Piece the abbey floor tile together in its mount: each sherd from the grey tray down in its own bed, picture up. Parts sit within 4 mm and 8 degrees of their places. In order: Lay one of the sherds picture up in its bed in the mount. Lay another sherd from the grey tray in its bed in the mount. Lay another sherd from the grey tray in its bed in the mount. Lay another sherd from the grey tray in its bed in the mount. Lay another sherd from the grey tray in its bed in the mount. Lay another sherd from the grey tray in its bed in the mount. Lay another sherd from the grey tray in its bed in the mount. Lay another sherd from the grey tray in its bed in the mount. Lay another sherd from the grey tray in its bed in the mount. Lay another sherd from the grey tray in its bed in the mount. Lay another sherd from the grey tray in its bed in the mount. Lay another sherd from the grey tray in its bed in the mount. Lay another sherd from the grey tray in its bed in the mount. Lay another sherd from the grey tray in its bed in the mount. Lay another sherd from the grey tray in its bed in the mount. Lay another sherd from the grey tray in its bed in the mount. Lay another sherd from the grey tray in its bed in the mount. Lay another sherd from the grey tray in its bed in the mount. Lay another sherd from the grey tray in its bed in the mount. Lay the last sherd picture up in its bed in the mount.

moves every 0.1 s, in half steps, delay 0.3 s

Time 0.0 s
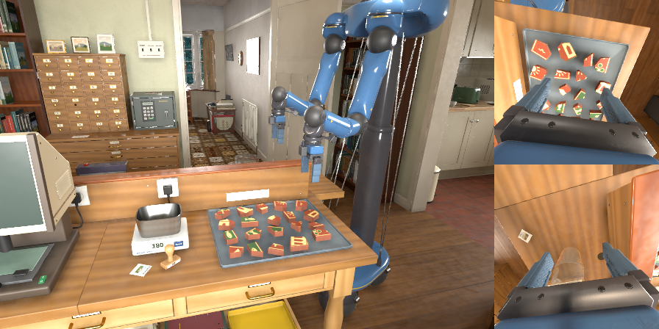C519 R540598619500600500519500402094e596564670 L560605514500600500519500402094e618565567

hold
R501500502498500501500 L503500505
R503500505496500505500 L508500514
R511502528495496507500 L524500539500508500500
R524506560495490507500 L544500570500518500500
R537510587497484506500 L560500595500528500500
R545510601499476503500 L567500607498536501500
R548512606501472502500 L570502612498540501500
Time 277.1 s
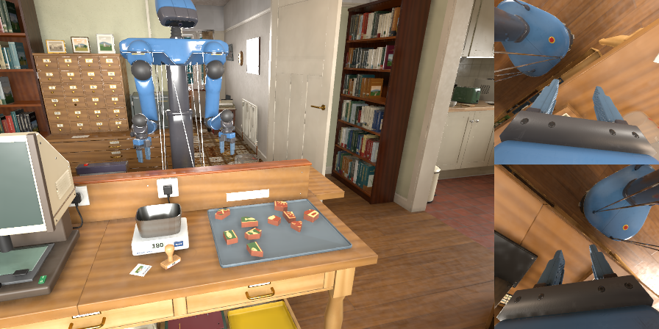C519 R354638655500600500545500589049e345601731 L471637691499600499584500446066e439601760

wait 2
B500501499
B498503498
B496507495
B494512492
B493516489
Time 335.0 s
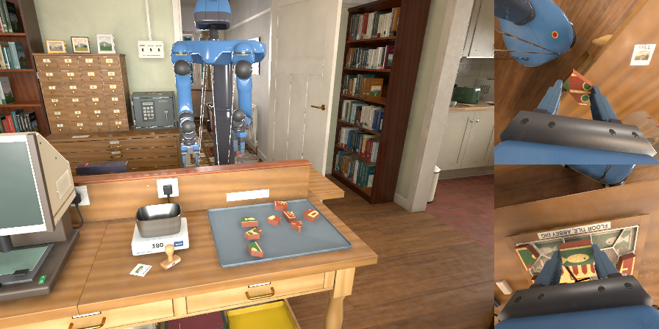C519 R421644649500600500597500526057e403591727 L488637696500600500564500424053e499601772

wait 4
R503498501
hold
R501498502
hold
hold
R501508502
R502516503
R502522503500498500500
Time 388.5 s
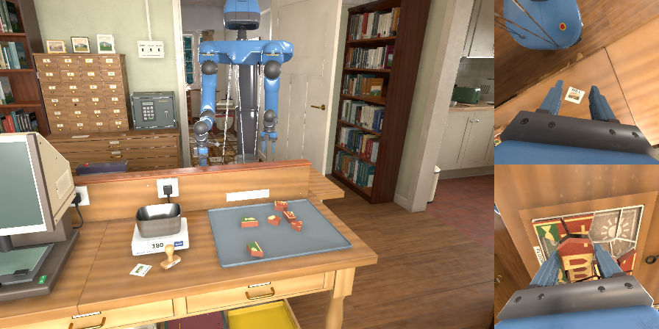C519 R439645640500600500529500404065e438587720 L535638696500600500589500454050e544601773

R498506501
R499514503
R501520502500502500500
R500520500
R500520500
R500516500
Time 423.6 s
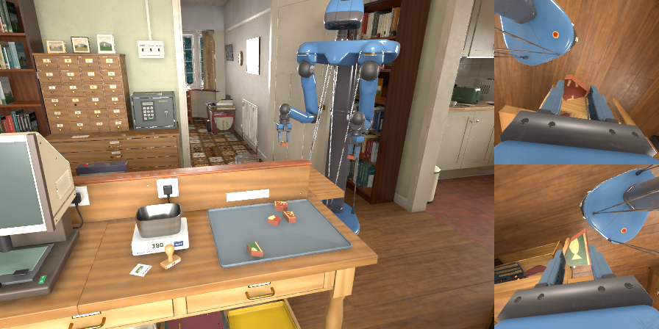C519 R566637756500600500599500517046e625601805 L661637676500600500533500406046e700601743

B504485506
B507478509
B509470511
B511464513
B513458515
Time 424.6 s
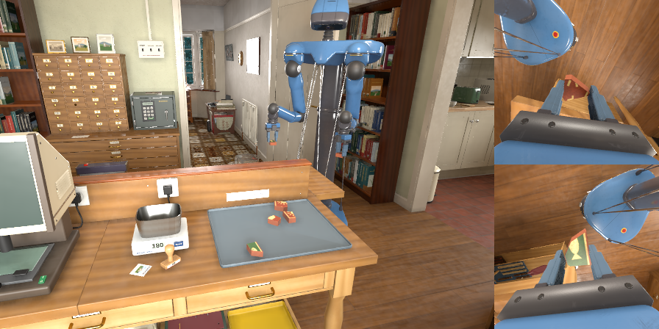C519 R544637760500600500597500523046e600601813 L644638686500600500539500408046e678601755

B520435525
B521434525
B521433525
B522433526
B522433526
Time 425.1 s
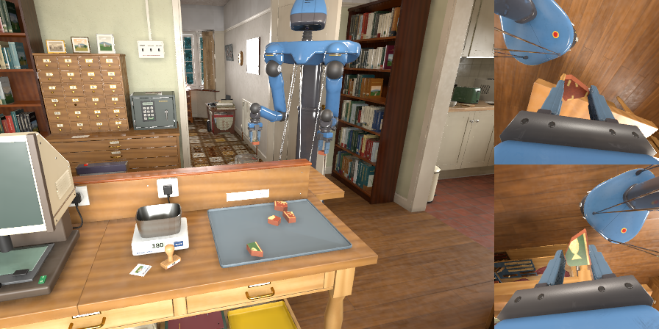C519 R512637763500600500595500531046e563601820 L618638698500600500547500412046e647601770

B521434525
B520437524
B519440523
B518443522
B516447520
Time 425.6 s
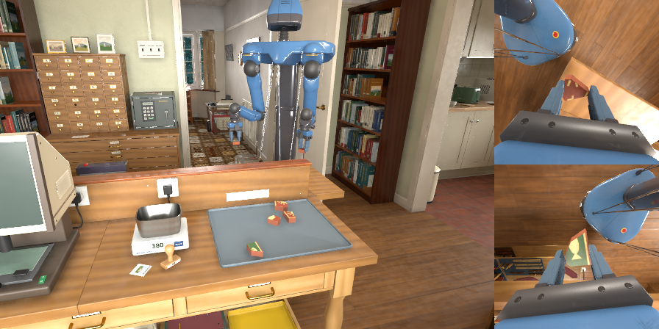C519 R477637763500600500591500541046e522601825 L589638709500600500555500417046e610601783

B515451518
B514456516
B512462515
B509469512
B507475510
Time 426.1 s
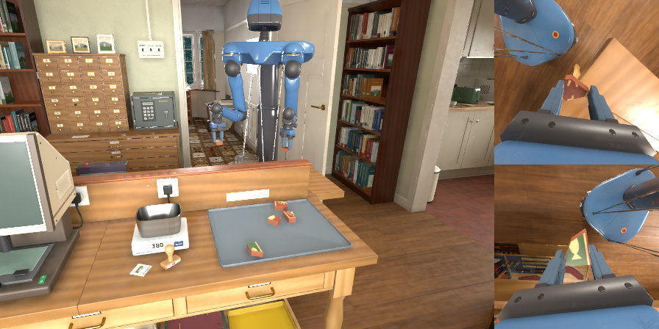C519 R448637760500600500588500548046e488601825 L564638715500600500562500421046e579601791

B506482507
B504489504
B502495501
B504495501
B510490502
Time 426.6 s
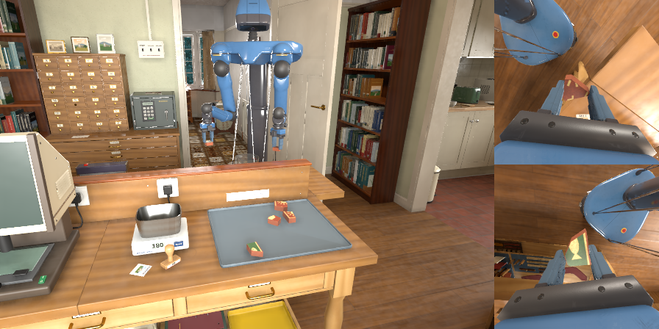C519 R432637757500600500586500552046e469601824 L550637718500600500565500424046e561601794

B518483503
B526476504
B532469504
B537464505
B540462506
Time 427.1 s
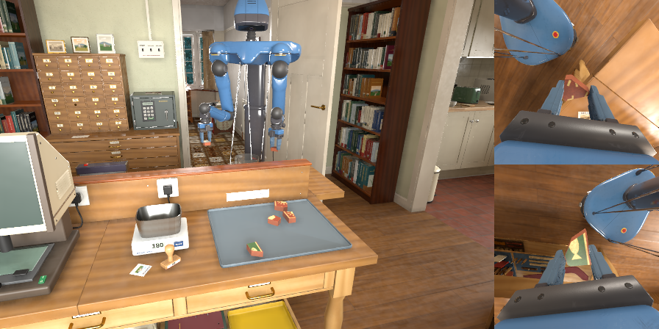C519 R426637754500600499585501552046e460601820 L545638715499600499566500425046e553601790

B541461506
B541461506
B540462506
B538465505
B534468505
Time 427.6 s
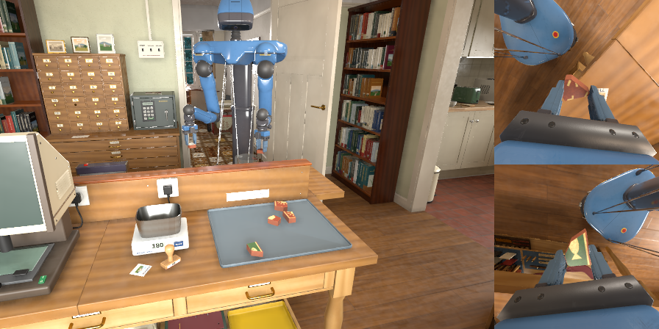C519 R403637739500600500584500554046e439601807 L522638703500600500567500426046e532601779

B529473504
B523478503
B516485502
B508492502
hold
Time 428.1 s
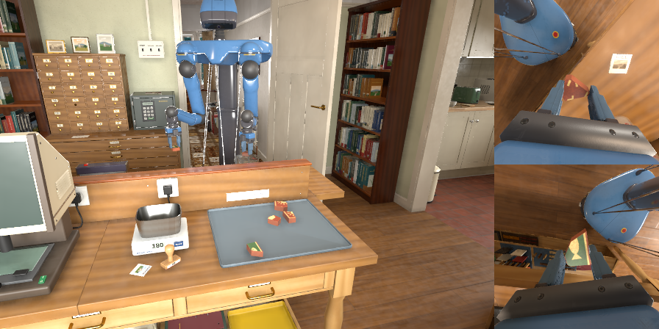C519 R380638724501600500583499556046e414601793 L500638690500600500569500427046e508601767

hold
hold
hold
hold
hold
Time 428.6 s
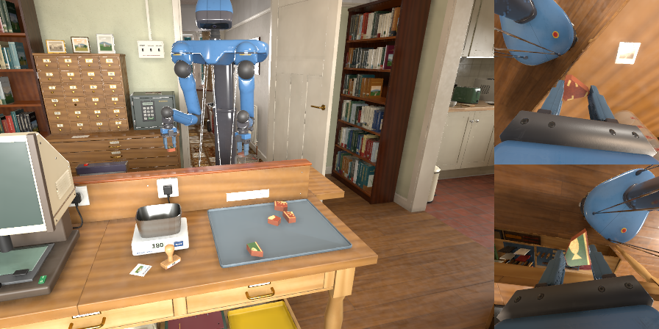C519 R375637721500600500583500556046e409601790 L495638687500600500569500428046e503601764

hold
hold
hold
hold
R504500491498500501500
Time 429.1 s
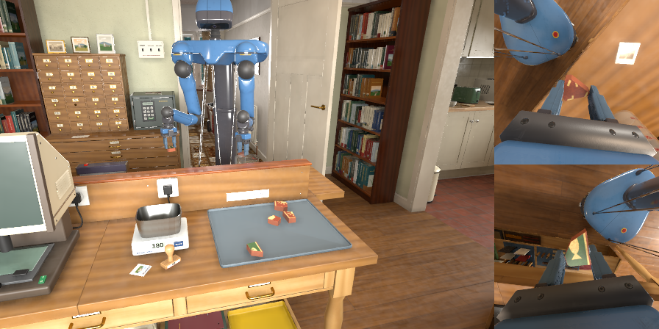C519 R375637721500600500583500556046e409601790 L495638687500600500569500428046e503601764

R509500475498496501500
R522498444497482502500
R536498413494466501500
R545500392496450500500
R551500382496438500500
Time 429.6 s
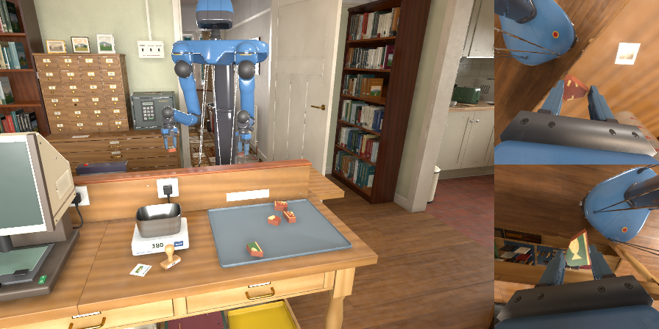C519 R376637718500600499582501557046e407601789 L495638687500600500569500428046e503601764

R553500378497434502500
R553500378498432501500
R552498379500432500500
R550498380501434502500
R551500382504436503500
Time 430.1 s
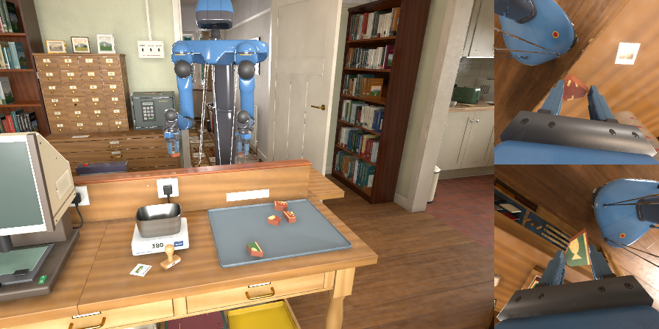C519 R388638690499600495547504588046e396606767 L495638687500600500569500428046e503601764

R549502388505440502500
R541510401504456500500
R533516420502476499500
R522516449499490498500
R510514476
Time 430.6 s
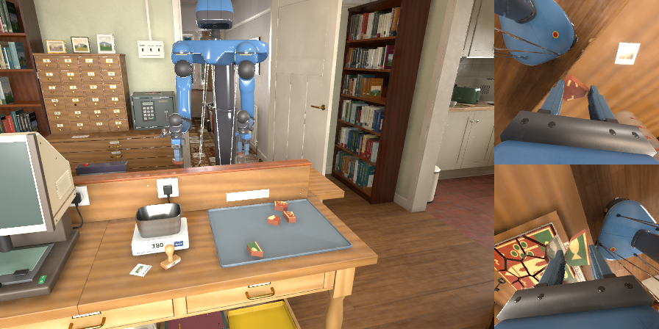C519 R402638658500600499487501599046e398601735 L495638687500600500569500428046e503601764

R502510492
R499506498
hold
hold
hold
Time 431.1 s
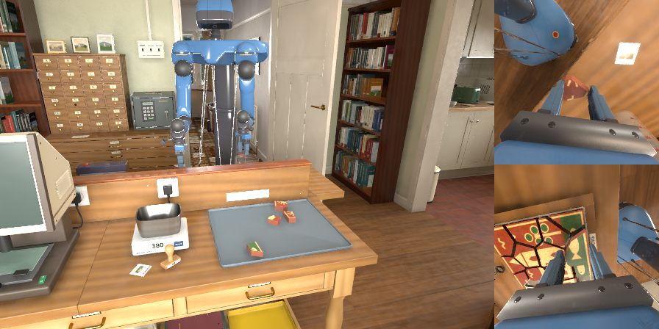C519 R407642645500600500476500597046e400597724 L495638687500600500569500428046e503601764

hold
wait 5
R499498498
hold
hold
hold
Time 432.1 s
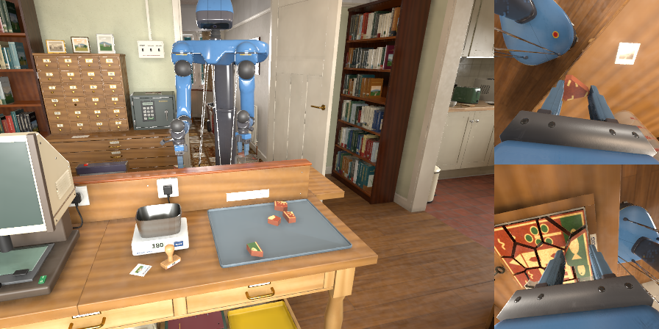C519 R407643645500600500477500597046e400597724 L495638687500600500569500428046e503601764

R501510502
R502520503500498500500
R502522503
R501520502
R500516500
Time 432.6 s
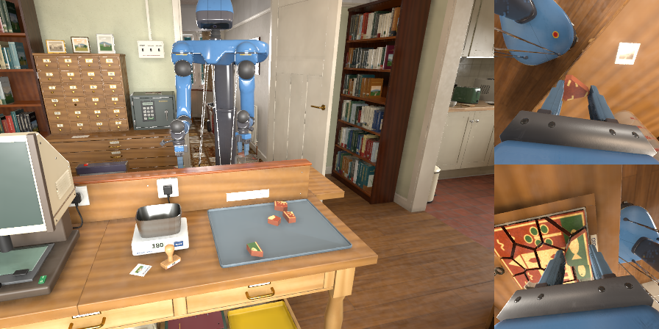C519 R407644645500600500476500597046e400597724 L495638687500600500569500428046e503601764

R500510500
R500504500
R500504500
hold
hold
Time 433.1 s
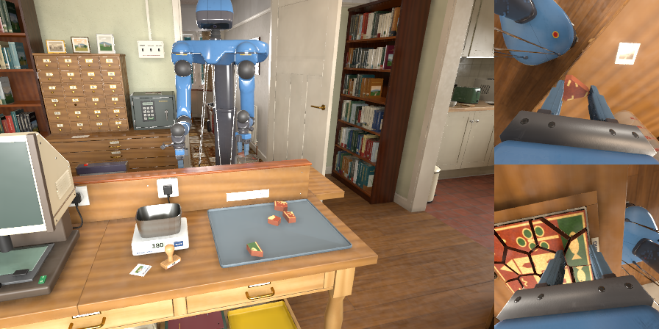C519 R407649645500600500476500597046e400597725 L495638687500600500569500428046e503601764

R500498500500500500510
R500498500500500500508
hold
hold
hold
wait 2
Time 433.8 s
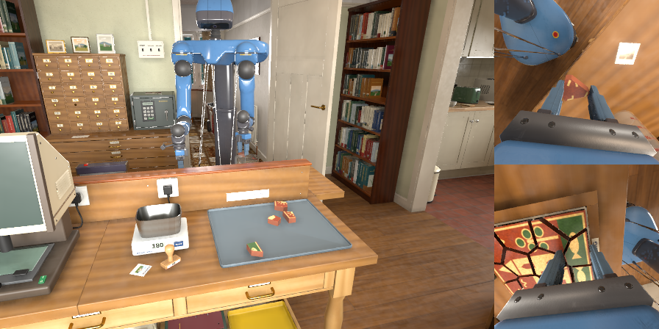C519 R407649645500600500476500597055e400597725 L495638687500600500569500428046e503601764

R500492500 L494498494497500499500
R499480503 L485496485494502501500
R494460515500504500500 L462490464490504503500
R485450534500512500500 L440486442489508504500
R470460565498530501500 L425480427489514504500
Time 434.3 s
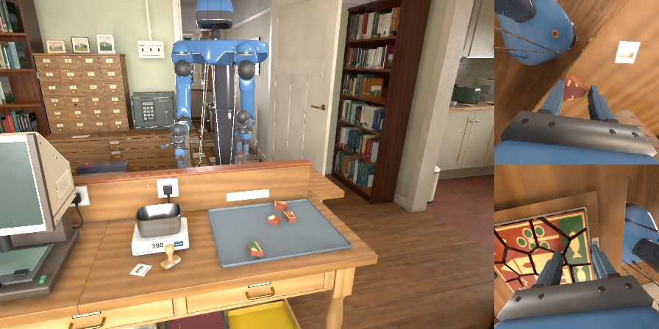C519 R407648645500600500476500597054e400597725 L494637686500600498569499428046e503601764

R457476595498548501500 L419476417489516504500
R450488611497556499500 L419472412489518504500
R449496613495560498500 L423472412490518503500
R449500613496560497500 L429472409492518502500
R450500615499560498500 L434476406496518500500
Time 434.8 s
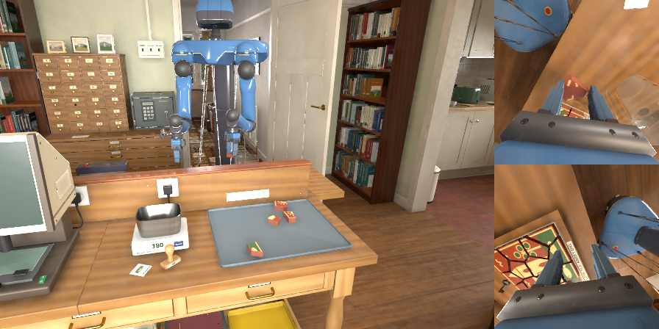C519 R400638662500600498502502600054e397602737 L476633668496599488561493421046e504605747

R451498612502562499500 L439480403498518501500
R451498612502562499500 L442486400500516500500
R451500612502560499500 L443496399503512496500
R451500610504556500500 L447508401509508495500
R459498594506540499500 L455524411515504494500
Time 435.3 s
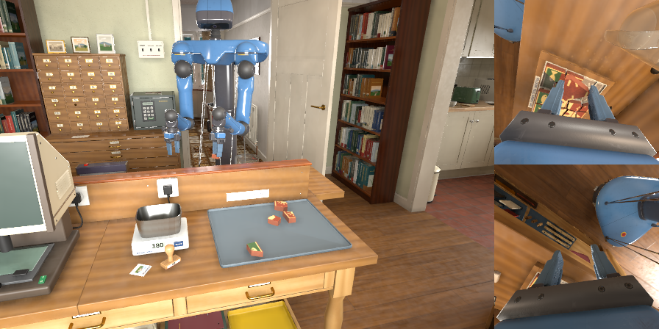C519 R386637692500600495556504583054e396606767 L457627642493599486546490412046e493604719

R469500575504524500500 L462536420518500492500
R478500551504512500500 L469548437514498492500
R489500529504504500500 L479558454507500496500
R496500514 L489556476
R498500505 L498542492
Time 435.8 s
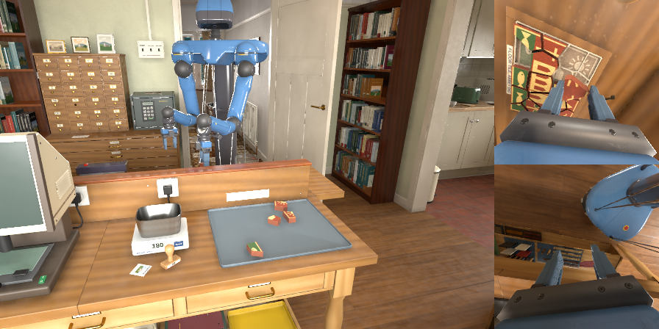C519 R376637717500600498582501557054e406602788 L444632618499600498542499409046e479593691

L503526501
L504514503
L501506502
hold
hold
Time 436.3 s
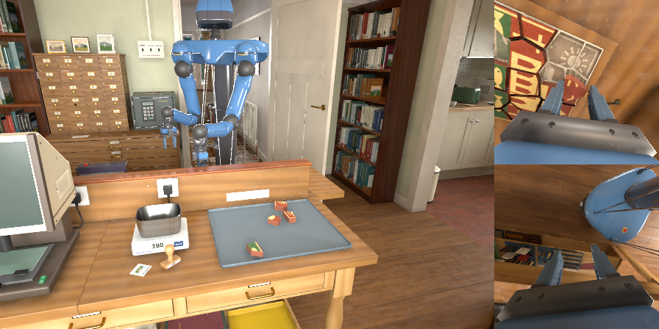C519 R375637720500600499583501556054e409601789 L442643613500600500541500409046e476588685

hold
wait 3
L501508502500498500500
L502518503
L501522502
L500522500
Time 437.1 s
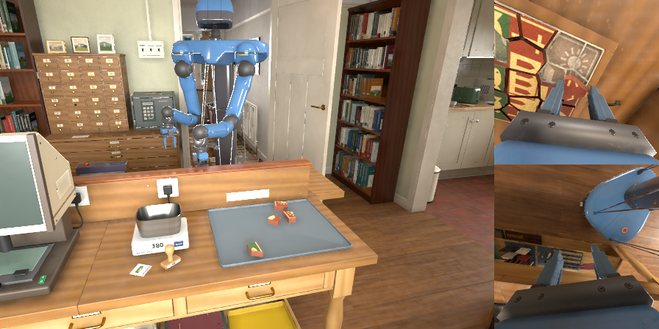C519 R375637720500600500583501556054e408601789 L442644613500600500541500409046e477588686

L500520500
L500518500
L500512500
L500506500
L500502500
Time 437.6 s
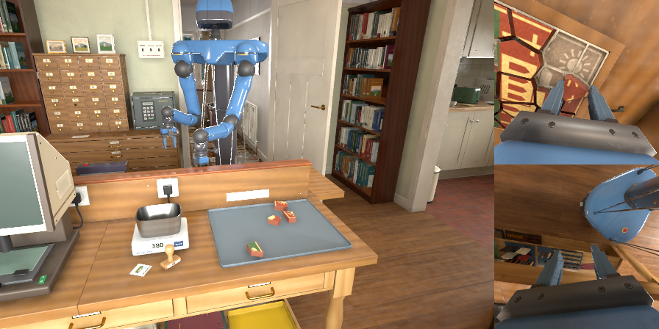C519 R375637720500600500583501556054e408601789 L442650614500600500542500409046e477588686

hold
hold
L500502500500500500510
L500502500500500500508
hold
hold
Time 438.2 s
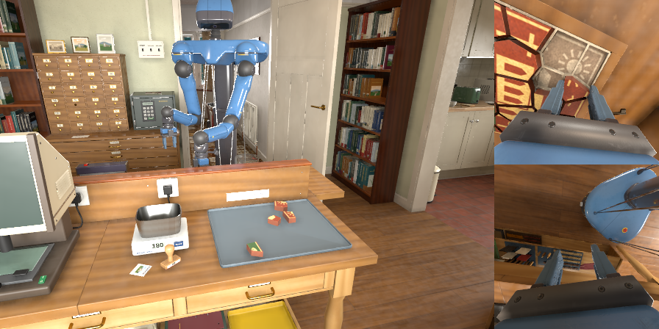C519 R375637720500600499583501556054e408601789 L442652614500600500542500409046e477588686

L500494500
L499484503
L501462506
L507434512
L516420532498500501500
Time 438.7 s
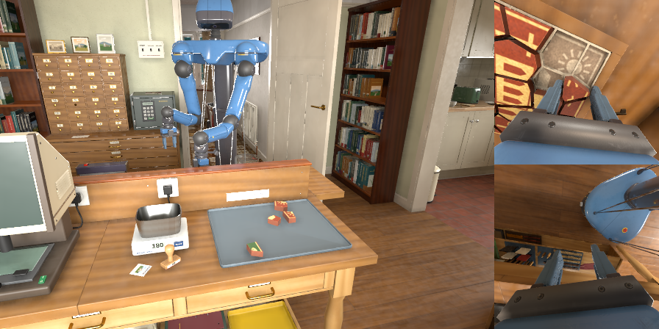C519 R375637720500600500583501556054e408601789 L442651614500600500542500409054e477588686

L529428560493500504500
L539444581489500504500
L546464598487500505500
L552482606490498506500
L558498607493498504500
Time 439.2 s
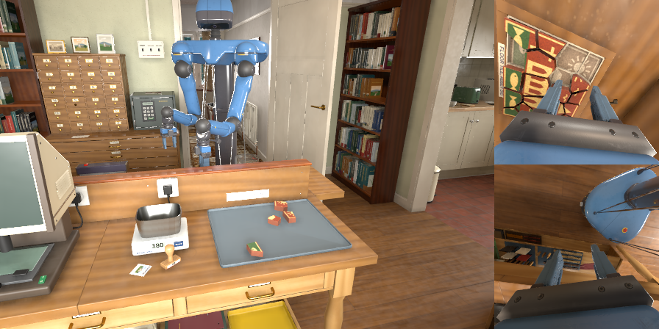C519 R375637719500600500583500556054e408601789 L445635621498600497542498409054e480594693

L563508604498490501500
L570516601503472501500
L575520598504458503500
L579520596505452502500
L584520593509450500500
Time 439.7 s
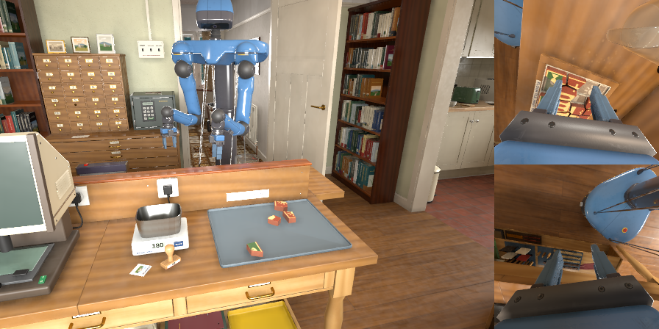C519 R375637720500600500583501556054e408601789 L460631649495599488546492411054e494605722

L585520590511450499500
L581516583511456499500
L571512570511468499500
L554510552510480497500
L530506529508492498500
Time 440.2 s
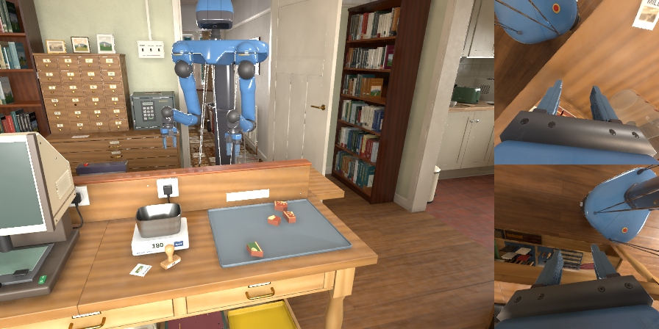C519 R375637720500600499583501556054e408601789 L482636674498600492579497439054e505604751

L513502511506498499500
hold
hold
L501500502
L501500502
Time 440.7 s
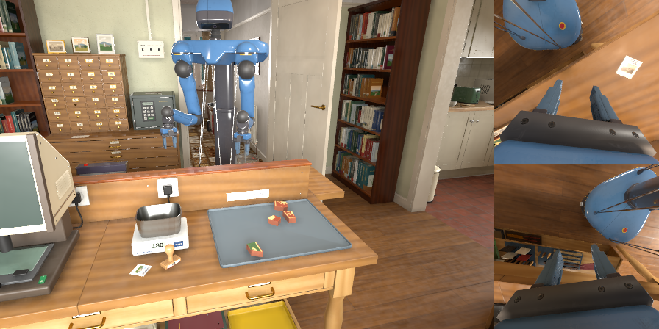C519 R375637720500600499583501556054e408601789 L494638686500600499588500453054e503601763

B499501500
B496503498
B490508495
B483513491
R505498504500500500500 B477517488
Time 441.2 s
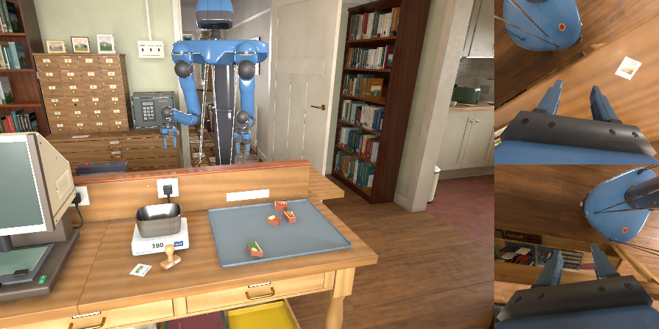C519 R375637720500600500583501556054e409601789 L495638686500600500588500453054e503601763

B473521486
B469524484
B465527482
B462529481
B460531480
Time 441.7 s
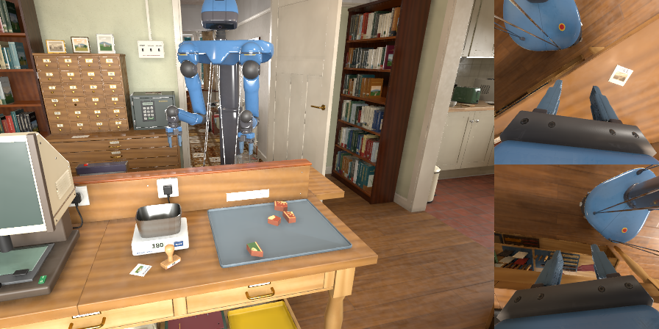C519 R383637730500600500585500553054e419601798 L501638692500600500586500450054e513601768

B459533479
B458533478
R502498499 B459532478
B460531479
B462530481
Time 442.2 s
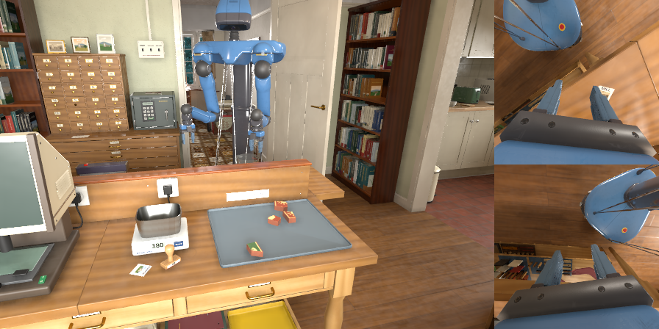C519 R404637753500600500589500546054e449601819 L519638705500600500582500443054e539601781

B465527482
B469524484
B473521486
B478517489
B484513491
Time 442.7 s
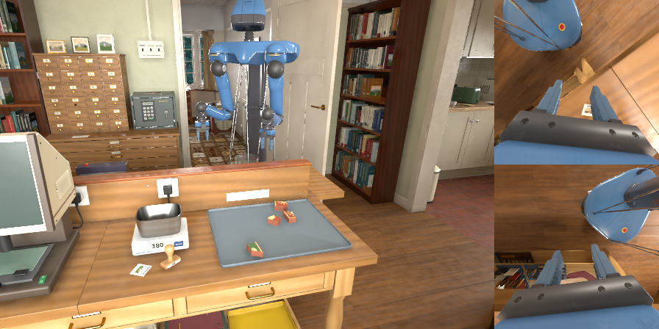C519 R425637772500600500592500539054e474601834 L536638716500600500577500437054e561601790

B490508494
B495504498
B498502499
B498504498
B496508496
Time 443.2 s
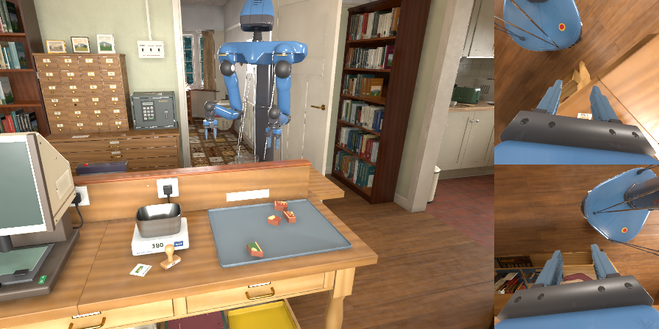C519 R435637780500600500593501536054e483601839 L544638720500600500575500434054e570601793

B494513494
B492518492
B490522490
B489524488
B488527487
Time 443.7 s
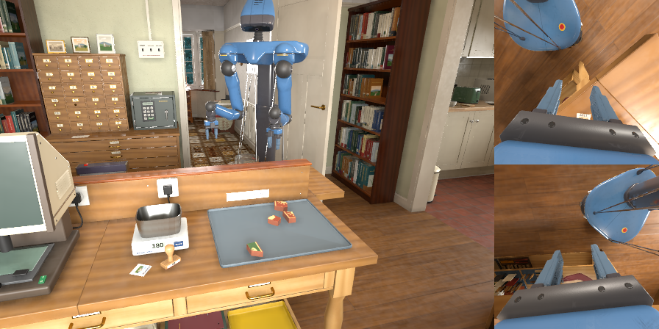C519 R439637781500600500594500534054e490601840 L547638720500600500574500433054e575601791

B486530485
B485534484
B484536482
B483539481
B481541480
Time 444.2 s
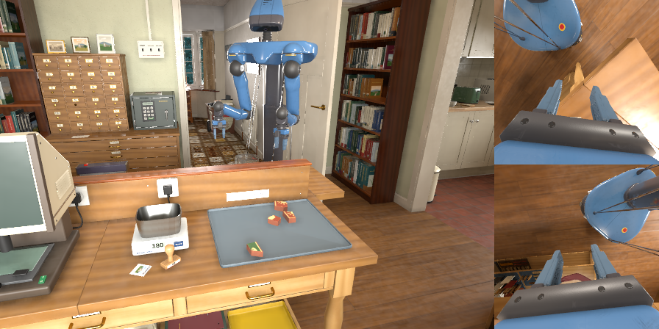C519 R454637784500600500596500530054e509601840 L559638717500600500571500429054e592601787

B481543480
B480544479
B480545478
B479547477
B479548477
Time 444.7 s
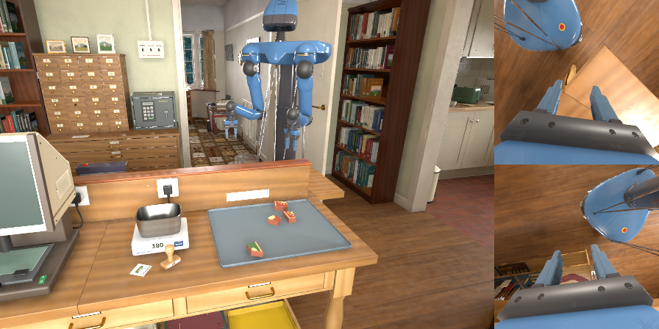C519 R475637786500600500597500523054e530601839 L575638713500600500566500425054e610601781

B479548477
B479547477
B480547477
B480546477
B480545478
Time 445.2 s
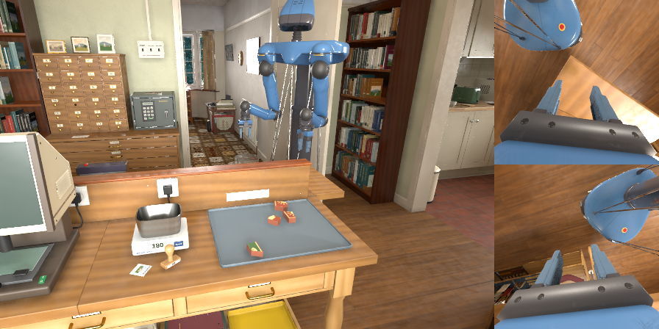C519 R504637787500600500599500514054e567601834 L596638704500600500558500419054e640601768

B480543479
B481542480
B482540481
B483538482
B485535483
